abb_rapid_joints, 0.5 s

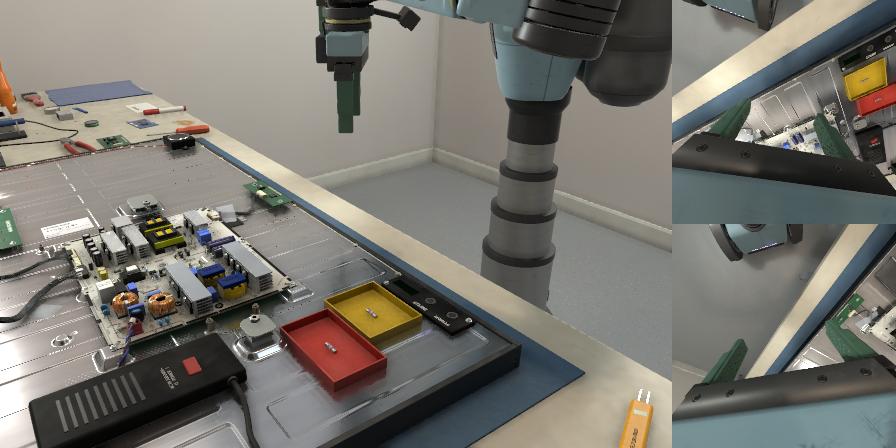R joints 105 -1 -85 76 -76 98 -101, 414 81 1103, 0 0 -100, 0 100 0, 110. L joints 133 88 -122 121 98 -99 38, 319 420 1034, 0 0 -100, -6 100 0, 88. Torso joints 277. Camera 170 1226 1245, 19 -88 -43, -98 -20 -3
T_ROB_R: MoveAbsJ [105.3,-1.4,-85.0,75.9,-76.1,98.0,-101.0], vmax, fine, tool0;
T_ROB_R: g_MoveTo 110.0;
T_ROB_L: MoveAbsJ [133.5,87.6,-121.8,121.4,97.5,-99.1,37.6], vmax, fine, tool0;
T_ROB_L: g_MoveTo 88.1;
Set_torso [277.1];

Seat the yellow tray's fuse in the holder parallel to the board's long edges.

T_ROB_L: MoveAbsJ [128.9,101.3,-119.2,113.8,87.3,-101.1,33.6], vmax, fine, tool0;
T_ROB_L: g_MoveTo 42.4;
